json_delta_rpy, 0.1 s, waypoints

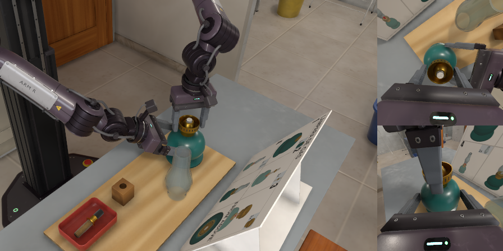R 505 73 79, 44 77 -45, 87 -50 0, 101. L 517 95 130, 0 0 -100, -54 -84 0, 68. Base. Camera 940 -553 784, -42 64 -65, 78 62 11

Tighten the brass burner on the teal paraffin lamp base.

{"right": {"position": {"x": 1.5, "y": -0.2, "z": -0.4}, "rotation": {"roll": -0.7, "pitch": 0.0, "yaw": -0.4}, "grip": 0.84}, "left": {"position": {"x": -0.4, "y": -0.1, "z": -0.8}, "rotation": {"roll": 0.0, "pitch": 0.1, "yaw": 47.9}}, "base": {"forward": 0.1, "left": 0.1, "turn_left": 0.0}}
